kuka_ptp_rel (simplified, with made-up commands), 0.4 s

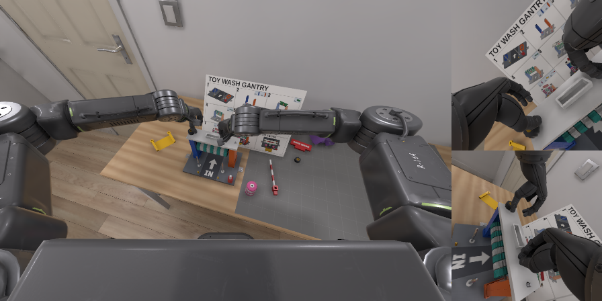R joints 78 31 -93 115 44 -67 64, 475 3 168, 0 0 -100, 88 48 0, 0, tips 13 37 104, 20 42 104, 5 41 104, -8 36 47, -18 35 43. L joints 86 46 -99 111 51 -57 61, 535 119 175, 0 0 -100, -95 30 0, 29, tips 18 -17 105, 20 -58 105, 6 -59 105, -9 -36 47, -19 -35 43. Torso joints 748. Base. Head 0 56. Camera 120 -1 626, 55 0 -83, 1 -100 0

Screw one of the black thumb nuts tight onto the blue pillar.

R: PTP_REL {A1 0.03, A2 -0.01, A3 0.02, A4 -0.06, A5 0.08, A6 0.02, A7 -0.06}
L: PTP_REL {A1 0.82, A2 -0.02, A3 -1.05, A4 0.05, A5 -0.10, A6 0.51, A7 0.89}
L: GRIP(35.9)
L: SET_thumb({thumb_x -3.6, thumb_y -0.8, thumb_z -0.4})
